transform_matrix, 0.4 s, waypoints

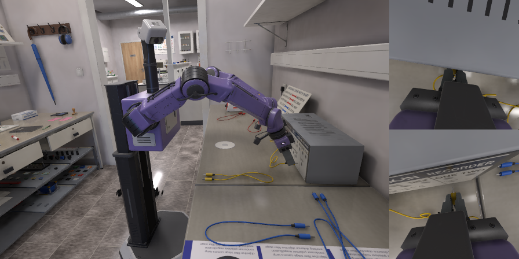R 669 -154 65, 42 2 -91, 5 -100 0, 11. L 685 75 62, 41 2 -91, 4 -100 0, 11. Base. Camera 451 -1011 486, -19 93 -31, 98 18 -6
right matrix: 0.906 0.048 0.420 0.669 0.045 -0.999 0.017 -0.154 0.420 0.004 -0.907 0.065; gripper: 0.011
left matrix: 0.909 0.037 0.414 0.685 0.033 -0.999 0.016 0.075 0.415 -0.001 -0.910 0.062; gripper: 0.011
base: 0.000 0.000 0.000

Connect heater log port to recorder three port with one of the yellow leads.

right matrix: 0.907 0.048 0.419 0.670 0.045 -0.999 0.017 -0.154 0.419 0.003 -0.908 0.064; gripper: 0.000
left matrix: 0.901 0.036 0.432 0.684 0.033 -0.999 0.014 0.074 0.433 0.002 -0.902 0.062; gripper: 0.000
